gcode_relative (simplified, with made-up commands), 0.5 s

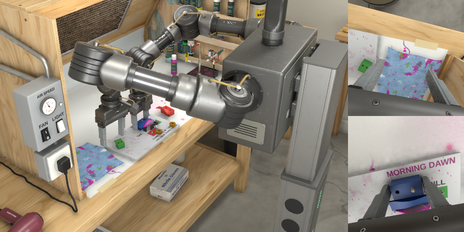R 558 -25 29, 0 0 -100, -10 -100 0, 59. L 492 241 145, 0 8 -100, 11 99 8, 78. Base. Camera -316 1232 1025, 42 -73 -53, -87 -49 -1

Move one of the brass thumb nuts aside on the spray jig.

T1 G91 G1 X-0.8 Y-0.3 Z23.8
